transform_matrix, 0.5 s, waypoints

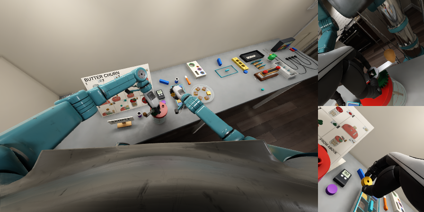R 500 -121 143, 41 15 -90, 85 30 44, 20, tips 13 28 124, 24 63 126, 6 63 125. L 371 12 175, -4 -7 -100, 77 64 -7, 17, tips 17 -24 107, 17 -68 108, 6 -45 63. Base. Head -3 61. Camera 79 -3 742, 49 -2 -87, -5 -100 0
right matrix: -0.341 0.846 0.410 0.500 0.940 0.305 0.153 -0.121 0.004 0.438 -0.899 0.143; gripper: 0.020; thumb: 0.013 0.028 0.124; index: 0.024 0.063 0.126; middle: 0.006 0.063 0.125
left matrix: -0.642 0.766 -0.039 0.371 0.766 0.639 -0.069 0.012 -0.028 -0.074 -0.997 0.175; gripper: 0.017; thumb: 0.017 -0.024 0.107; index: 0.017 -0.068 0.108; middle: 0.006 -0.045 0.063
base: 0.000 0.000 0.000
head: -0.047 1.062

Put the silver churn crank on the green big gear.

right gripper: 0.005; thumb: 0.016 0.044 0.120; index: 0.022 0.052 0.123; middle: 0.006 0.057 0.122
left matrix: -0.642 0.766 -0.028 0.370 0.767 0.642 -0.020 0.008 0.002 -0.034 -0.999 0.172; gripper: 0.002; thumb: 0.016 -0.028 0.105; index: 0.018 -0.062 0.106
head: -0.045 1.061
